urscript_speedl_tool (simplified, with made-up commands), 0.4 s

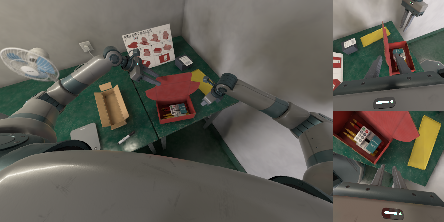R 247 657 415, -5 97 25, 75 -13 65, 30. L -53 531 488, 69 71 14, 19 0 -98, 50. Base. Camera 829, 0 88 47, 100 0 0

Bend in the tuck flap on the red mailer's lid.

right: speedl(in_tool([0.000, 0.000, 0.000, 0.00, 0.00, 0.00]), a=5)
right: rq_move(195)
left: speedl(in_tool([0.000, -0.001, 0.030, 0.00, 0.01, 0.01]), a=5)
left: rq_move(255)
set_base([0.000, 0.000, 0.002])
